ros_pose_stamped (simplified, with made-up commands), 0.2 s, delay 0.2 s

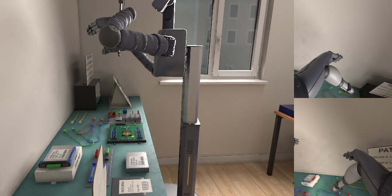R 457 -247 484, 9 85 -51, 96 7 29, 96, tips 15 -12 123, 21 106 124, 4 106 125, -13 107 122, -28 104 102. L 451 95 628, 52 -68 -52, -82 -57 -8, 96, tips 15 12 123, 21 -106 124, 4 -106 125, -13 -107 122, -28 -104 102. Base. Camera 74 1428 577, 7 -97 -25, -100 -7 1
right_pose: {position: {x: 0.4575, y: -0.2469, z: 0.4844}, orientation: {x: -0.538, y: -0.683, z: -0.417, w: 0.264}}
right_gripper: {position: 0.0960}
right_thumb: {thumb_x: 0.0149, thumb_y: -0.0120, thumb_z: 0.1231}
right_index: {index_x: 0.0211, index_y: 0.1056, index_z: 0.1242}
right_middle: {middle_x: 0.0040, middle_y: 0.1063, middle_z: 0.1253}
right_ring: {ring_x: -0.0125, ring_y: 0.1067, ring_z: 0.1216}
right_little: {little_x: -0.0282, little_y: 0.1044, little_z: 0.1022}
left_pose: {position: {x: 0.4513, y: 0.0952, z: 0.6277}, orientation: {x: 0.763, y: -0.422, z: 0.449, w: 0.195}}
left_gripper: {position: 0.0960}
left_thumb: {thumb_x: 0.0150, thumb_y: 0.0120, thumb_z: 0.1231}
left_index: {index_x: 0.0211, index_y: -0.1056, index_z: 0.1242}
left_middle: {middle_x: 0.0040, middle_y: -0.1062, middle_z: 0.1253}
left_ring: {ring_x: -0.0126, ring_y: -0.1069, ring_z: 0.1215}
left_little: {little_x: -0.0281, little_y: -0.1044, little_z: 0.1022}
base: {forward: 0.0000, left: 0.0000, turn_left: 0.000}

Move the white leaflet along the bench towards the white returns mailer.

right_pose: {position: {x: 0.4557, y: -0.2471, z: 0.4847}, orientation: {x: -0.538, y: -0.683, z: -0.418, w: 0.263}}
left_pose: {position: {x: 0.4498, y: 0.0954, z: 0.6284}, orientation: {x: 0.763, y: -0.422, z: 0.449, w: 0.194}}
base: {forward: -0.0245, left: 0.0000, turn_left: -0.007}
